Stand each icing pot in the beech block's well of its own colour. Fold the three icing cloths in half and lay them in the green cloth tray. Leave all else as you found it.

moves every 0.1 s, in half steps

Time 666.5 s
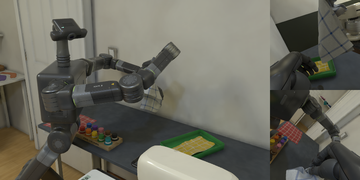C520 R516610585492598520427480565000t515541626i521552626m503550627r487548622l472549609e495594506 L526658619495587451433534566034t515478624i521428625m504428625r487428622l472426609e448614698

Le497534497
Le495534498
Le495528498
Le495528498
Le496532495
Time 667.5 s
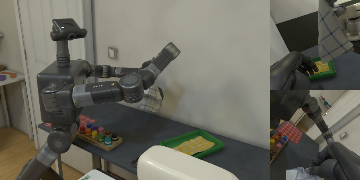C520 R516611585492598520427480565000t515541626i521552626m503550627r487548622l472549609e495595506 L526658619495587451433534566034t515478624i521428625m504428625r487428622l472426609e446632695

R501500497500506500500 L499498496498498501500
R503498497502510499500 L501496496496494501500
R505498496502514499500 L502494493495490504500
R507500495500520500500 L501494491493486505500
R509500495500526500500 L502494489493484505500
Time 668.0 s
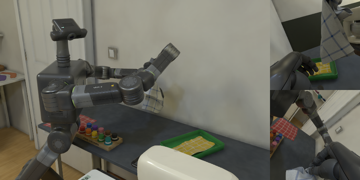C520 R518611585494598521436480574000t515541626i521552626m503550627r487548622l472549609e495595503 L527658618497584446427535559034t515478624i521428625m504428625r487428622l472426609e444634695

R513500495500530500500 L504494488492482507500
R513500495500532500500 L504494488490480508500
R513502495500532500500 L504494488490480508500
R513502495502532499500e493492468 L504494488492480507500e497496503
R514500497501532497500 L504494488492480507500e494500502
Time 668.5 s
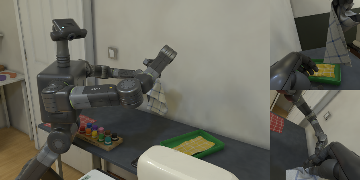C520 R523612584501597522461480590000t516541626i521553626m503550627r487548622l472549609e494595494 L529656615501579439415533541034t515478624i521428625m504428625r487428622l472426609e443633696

R516498497500532500500 L504494486490480508500e494500502
R514500497500532500500 L504492486489480506500e497494503
R513502495500532500500 L504494488492480507500
R515500495501532497500 L504494488492480507500
R516500497502532499500 L504494488490480508500
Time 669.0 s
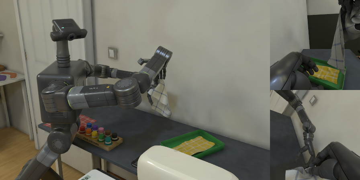C520 R528613584508597521489480597000t516541626i521553626m503550627r487548622l472549609e492592487 L531655612508574433407530522034t515478624i521428625m504428625r487428622l472426609e442632696

R514500497500532500500 L504494486490480508500
R514500497500532500500 L504494486490480508500
R514500497499532498500 L502494487490480508500
R513502495500532500500 L504494488490480508500
R513500495500532500500 L504494486492480507500
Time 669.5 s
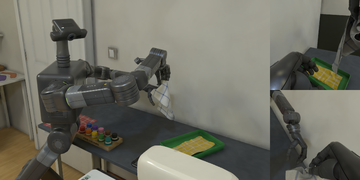C520 R532613584513598518519480596000t516541626i521553626m503550627r487548622l472549609e490588484 L533654609516568429403524502034t515478624i521428625m504428625r487428622l472426609e443634695

R516500497500532500500e490470497 L504494486492480507500
R516500497501532497500e489464500 L504494486490480508500
R514500497499532498500 L504494488490480508500
R514500497500532500500 L504494486490480508500
R514500497500532500500 L504492486490480508500
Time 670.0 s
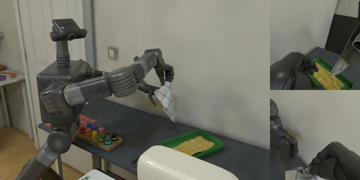C520 R537614583518598513543480588000t516541626i521553626m503550627r487548622l472549609e487580484 L535653606523564427403517484034t515478624i521428625m504428625r487428622l472426609e444643691

R516502497500534500500 L504494486492480507500
R514500497500532500500 L504494488492480507500
R514500497500532500500 L504494486490480508500
R514500497499532498500e493470524 L504494486490480508500
R515502499499532498500e494472525 L504494486492482507500
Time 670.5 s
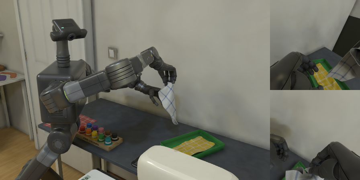C520 R542615583521597507569480569000t516541626i521553626m503550627r487548622l472549609e485573488 L537652602534559426407507463034t515478624i521428625m504428625r487428622l472426609e447652684

R514500497500530500500e497478527 L502494487492482507500
R512498498502526499500 L502494489493484505500
R509500497500522500500 L500494489495488504500
R506498498500516500500 L499496492497490503500
R503498497500510500500 L500498494497494503500
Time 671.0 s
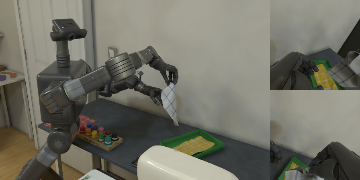C520 R545616583522598503582480554000t516541626i521553626m503550627r487548622l472549609e485569494 L538651600540556428412501452034t515478624i521428625m504428625r487428622l472426609e450658678

hold
R497498499499502498500
hold
hold
hold
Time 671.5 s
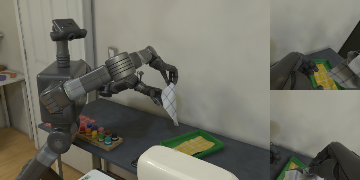C520 R546616583523597502583480552000t516541626i521553626m503550627r487548622l472549609e485568495 L538651600540556428413500452034t515478624i521428625m504428625r487428622l472426609e451658677

L497496497
hold
hold
L499498498
L503496497500502500500
L508494497501506502500
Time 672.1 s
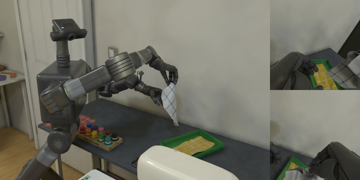C520 R546616583522597502583480552000t516541626i521553626m503550627r487548622l472549609e485568495 L538651600540556427412500452034t515478624i521428625m504428625r487428622l472426609e451658677

L509494497501508504500t500501500
L511494496501510504500
L514492497499512504500
L516490497500514506500
L516490497502514506500
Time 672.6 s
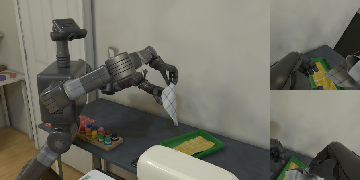C520 R546616583522597502583480552000t516541626i521553626m503550627r487548622l472549609e485568495 L542650600531558424408497460035t515478624i521428625m504428625r487428622l472426609e455654678

L516492497501514504500
L516492497499514504500e517476505
L516490497500514506500
L518488498502514506500
L518492496501514504500
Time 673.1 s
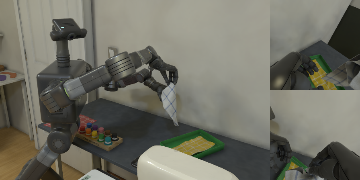C520 R546616583522597502583480552000t516541626i521553626m503550627r487548622l472549609e485568495 L547648599516560421404491474035t515478624i521428625m504428625r487428622l472426609e460648679

L518492496499514504500
L516492497500514506500
L515490495500514506500i500499500m500499500r500499500l500499500
L514492493501514504500
L514496493501512504500
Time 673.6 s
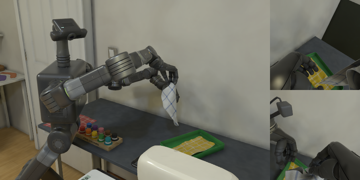C520 R546616583522597502583480552000t516541626i521553626m503550627r487548622l472549609e485568495 L551646598502560420402487487036t515478624i521428625m504428625r487427622l472425609e466645676

L511500488501510504500
L509502482501508502500t500499500i500501500r500501500l500501500
L505510477501506502500t501495500i500503500m500502500
L501514472t500498500i500502500r500502500l500502500
L498518469500502500500t500497500i500502500
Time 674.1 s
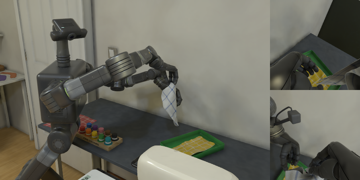C520 R546616583522597502583480552000t516541626i521553626m503550627r487548622l472549609e485568495 L553649593495561421402484494031t515475624i521430625m504429625r487428622l472426609e470646672

L498518469i500503500m500503500r500503500l500503500
L497516473t500498500i500502500m500501500r500503500l500503500
L496512478t500494499i500504499m500502499r500504500l500504500
L497508484t500501500i500501500m500501500
L497504491t500497500i500503500m500502500
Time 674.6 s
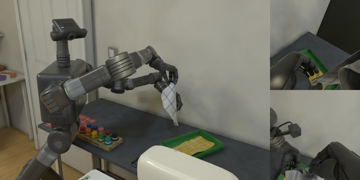C520 R546616583522597502583480552000t516541626i521553626m503550627r487548622l472549609e485568495 L553653587495560420401484494024t515472624i521434625m504431625r488433622l472431609e471648668

Lt500501501i500500501
Lt500498500i500501500m500501500
Lt500501500i500499500m500501500
hold
Lt500498500i500503500m500502500r500503500l500503500
L497498497t500496500i500505500m500505500r500505500l500505500
L494500496i500505500r500505500l500505500
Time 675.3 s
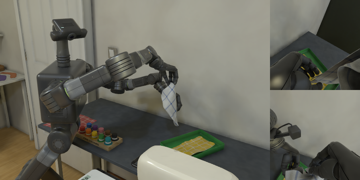C520 R546616583522597502583480552000t516541626i521553626m503550627r487548622l472549609e485568495 L553653587495560420401484494018t515470624i521437626m504436625r488437622l472435609e471649668

Lt500496500i500506500m500505500r500505500l500505500
L497498497t500496500i500506500m500505500r500505500l500505500
Li500506500m500505500r500505500l500505500
Lt500496500i500506500m500505500r500505500l501506500
Lt500496500i500506500m500505500r500505500l501506500
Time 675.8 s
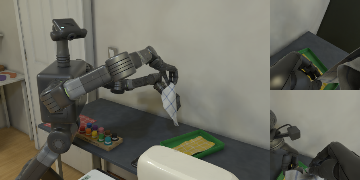C520 R546616583522597502583480552000t516541626i521553626m503550627r487548622l472549609e485568495 L553654587495560420401484494005t515464624i521446626m504444625r487444622l472443609e471649668

Lt500496500i500506499m500505500r500505500l500506500
Lt500496500i500507498m500505500r500505500l500505500
Lt500495500m500505500r500505500l500505500
Lt500494500m500505500r500505500
Lt500496499i499502499m500501499
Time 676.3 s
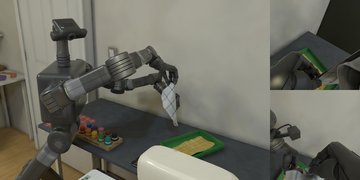C520 R546616583522597502583480552000t516541626i521553626m503550627r487548622l472549609e485568495 L553654587495560420401484494000t515463626i522449626m504449626r487452622l472450609e471649668

Lt501490497i499505498m500503498
Lt501487496i499508498m500504498
Lt501487496
hold
hold
R497500492500498500500 L500498500
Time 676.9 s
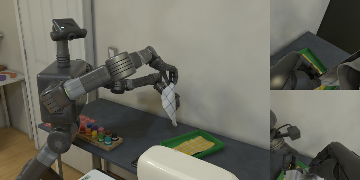C520 R546616583522597502583480552000t516541626i521553626m503550627r487548622l472549609e485568495 L553654587495560420401484494000t514462625i522449626m504450626r487453622l472451609e471649668

R496504489500494500500 L504496501503502497500
R495510485499490503500 L510496503506504494500
R493514481499486503500 L514498504508506493500
R493520475498482501500 L519498506507508491500
R492524471498480501500 L524496507509508488500
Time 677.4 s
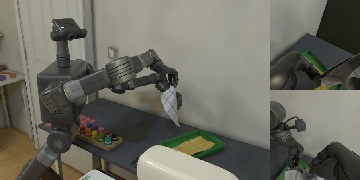C520 R545619579521598503577482561000t516541626i521553626m503550627r487548622l472549609e485572489 L556654588495565424401489498000t514462625i522449626m504450626r487453622l472451609e473647667

R492526471497478503500 L526498508511508488500
R494526470497478503500 L526498508513510489500
R496526470498478501500 L528498507512510487500
R495526472498476501500 L527498505512510487500
R495526474497476503500 L527500503512508487500
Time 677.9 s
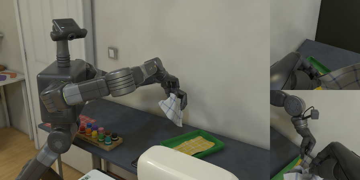C520 R544627571519598505563484576000t516541626i521553626m503550627r487548622l472549609e485579480 L564654591496573432400500506000t514462625i522449626m504450626r487453622l472451609e477644664

R498526475497476503500 L527500503512508487500
R498526477497476503500e500526483 L527500503512510487500
R499526479496476501500e501528485 L526500502512512487500
R502524482496478501500 L523498500514510485500
R503524484496478501500 L523498498514510485500
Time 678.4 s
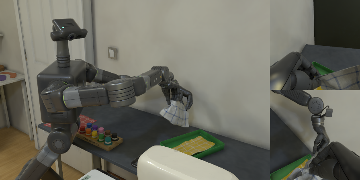C520 R544635566515599505545488589000t515541626i521553626m503550627r487549622l472549609e486588475 L572655592499581441402511517000t515462625i522449626m504450626r487453622l472451609e482642660

R504526486497476503500 L524500496516512484500
R505526485499476503500 L525500498515514482500
R508526487498476501500 L524500496517514481500
R509526488496478501500 L523500494517514481500
R507526491496478501500 L523502492519514481500
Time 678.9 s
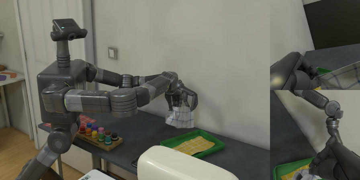C520 R546642563512599506525492597000t515541626i521553626m503550627r487549623l472549609e488598476 L579656591506588453408523531000t515462625i522449626m504450626r487453622l472451609e486639655

R507524491496476501500 L522502490520516478500
R507524491496476501500 L522502490520516478500
R508524493496478501500 L524502490520516478500
R508526493496478501500 L524504490522516478500
R510526492496476501500 L523506486522518478500
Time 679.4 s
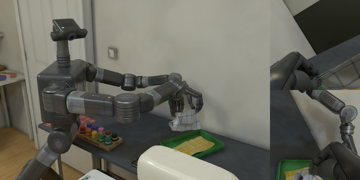C520 R549650561509599505503495600000t515541626i521553626m503550627r487548622l472549609e491605481 L586658589518593469420532550000t515462625i522449626m504450626r487453622l472451609e490636649

R511524494496476501500 L523506486522518478500
R511524494497478503500e514512540 L524504485521518476500
R511524496496478501500 L523506486521518476500
R512524498496478501500 L522506484521518476500
R510522499498478501500 L522506484520516478500
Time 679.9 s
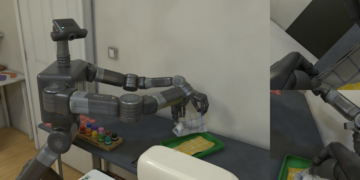C520 R553657559506600503482498598000t515541626i521553626m503550627r487548622l472549609e494609491 L594660586534592484437536569000t515462625i522449626m504450626r487453622l472451609e493634642

R512520498498480501500 L519506483519516481500
R510516499496484501500 L516504484516514484500
R506512500496486501500 L511502488512510487500
R503508501498490501500 L506500494509506490500
R501504502 L502500495506504494500
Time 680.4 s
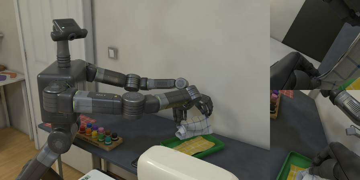C520 R556662559504600502468499595000t515541626i521553626m503550627r487548622l472549609e496611502 L599662583545589491450533580000t515462625i522449626m504450626r487453622l472451609e495632635

R498500501500498500500
hold
hold
hold
hold
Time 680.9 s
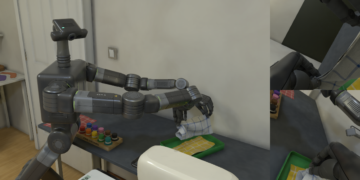C520 R556662559504600502467499594000t515541626i521553626m503550627r487548622l472549609e496612504 L600662583546588492451533581000t515462625i522449626m504450626r487453622l472451609e495632635

R497496499
L496496501
hold
hold
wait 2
R497498497 L499500496499500498500
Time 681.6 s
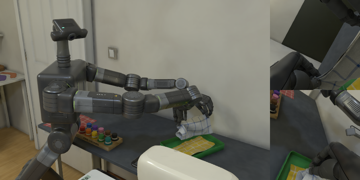C520 R556662559504600502467499594000t515541626i521553626m503550627r487548622l472549609e496611504 L600662583546588492451533581000t515462625i522449626m504450626r487453622l472451609e495632635

R499500492 L499500492499500496500
R502504487499502498500 L502502487498498494500
R505506483 L505504483498498494500
R507508478497502499500 L506508481497498492500
R507510478497502499500 L507510478499498490500
